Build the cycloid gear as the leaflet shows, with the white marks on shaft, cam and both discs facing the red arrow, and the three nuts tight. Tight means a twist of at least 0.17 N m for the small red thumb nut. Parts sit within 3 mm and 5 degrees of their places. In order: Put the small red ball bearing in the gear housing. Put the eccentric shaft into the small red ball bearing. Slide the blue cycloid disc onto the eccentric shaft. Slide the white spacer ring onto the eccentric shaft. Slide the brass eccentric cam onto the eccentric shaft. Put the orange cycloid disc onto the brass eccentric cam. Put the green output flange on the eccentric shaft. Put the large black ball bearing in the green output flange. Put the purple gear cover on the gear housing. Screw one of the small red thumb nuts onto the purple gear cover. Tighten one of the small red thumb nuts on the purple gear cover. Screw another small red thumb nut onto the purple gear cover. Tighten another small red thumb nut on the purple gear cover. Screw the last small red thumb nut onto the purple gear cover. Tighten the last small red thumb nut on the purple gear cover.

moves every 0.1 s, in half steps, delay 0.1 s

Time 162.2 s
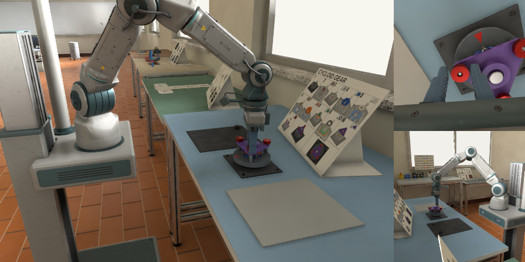C521 R540593447500600500504500600032e466488435

R499500498500500500468
hold
hold
hold
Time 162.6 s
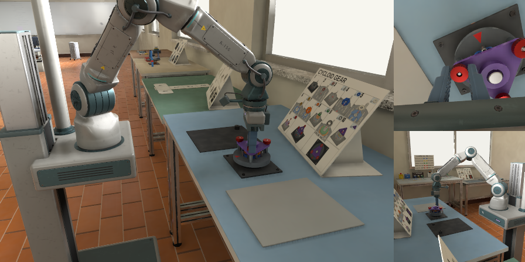C521 R540593447500600500504500600024e466488435

R500500500500508500500
R500500500500546500500
R500500500500590500500
R500500500500614500500
R499500498500618500500
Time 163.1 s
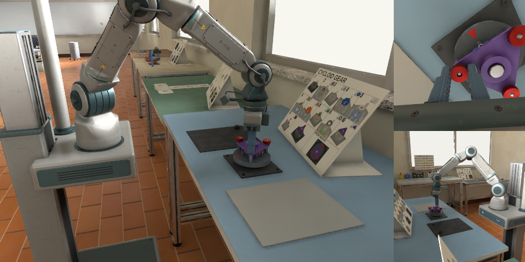C521 R540593447500600500543500590024e467485440

R499500498500618500500
R499500498501620502500
R499500498501620502500
R499500498500620500500
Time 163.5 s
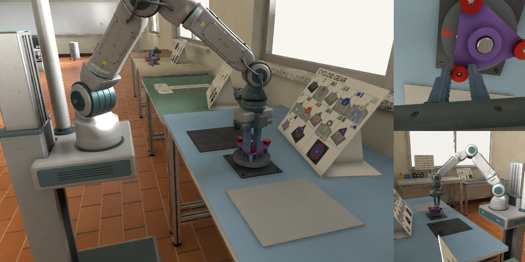C521 R540593447500600501596500529024e468483448

R499500498498618501500
R499500498499618503500
R499500498501620502500
R499500498500620500500
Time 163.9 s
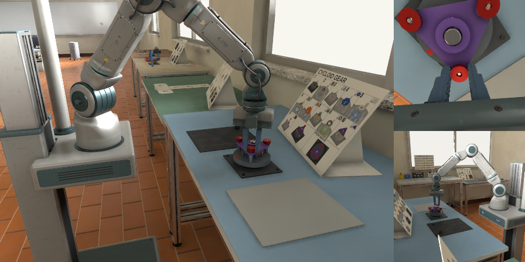C521 R540593447500600500586500450024e470482455

R499500498500620500500
R499500498501618502500
R499498498501618502500
R499498498501618502500
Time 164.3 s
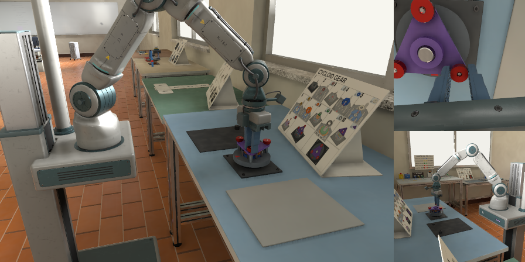C521 R540593447501600501521500402024e471482462

R499498498500620500500
R499498498500620500500
R499498498500620500500
R499498498501618502500
